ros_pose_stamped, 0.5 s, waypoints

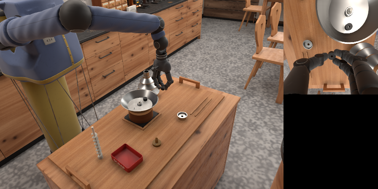R 790 158 184, 2 1 -100, -97 25 -2, 13, tips 0 -19 176, 15 18 178, -15 16 178. Base. Camera 1296 -820 863, -47 69 -55, 85 52 -8
pose: {position: {x: 0.7895, y: 0.1579, z: 0.1841}, orientation: {x: -0.614, y: 0.790, z: -0.002, w: 0.010}}
gripper: {position: 0.0134}
thumb: {thumb_x: 0.0000, thumb_y: -0.0185, thumb_z: 0.1762}
index: {index_x: 0.0152, index_y: 0.0183, index_z: 0.1777}
middle: {middle_x: -0.0152, middle_y: 0.0165, middle_z: 0.1781}
base: {forward: 0.0000, left: 0.0000, turn_left: 0.000}

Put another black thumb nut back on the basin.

pose: {position: {x: 0.7330, y: 0.0536, z: 0.2071}, orientation: {x: -0.627, y: 0.779, z: -0.003, w: 0.006}}
gripper: {position: 0.0004}
thumb: {thumb_x: 0.0000, thumb_y: -0.0109, thumb_z: 0.1733}
index: {index_x: 0.0152, index_y: 0.0125, index_z: 0.1758}
middle: {middle_x: -0.0152, middle_y: 0.0096, middle_z: 0.1761}
